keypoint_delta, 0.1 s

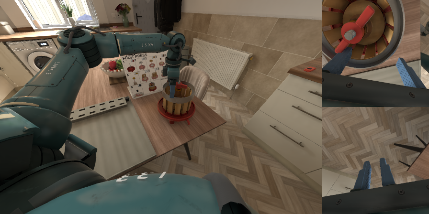R 430 230 121, 0 100 0, -90 0 43, 20. L 53 302 454, 1 100 0, -3 0 -100, 94. Base. Head 26 43. Camera 507, 0 68 73, 100 0 0

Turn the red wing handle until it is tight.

R500500500 L523500529502500495494500505 B500500500 E499500
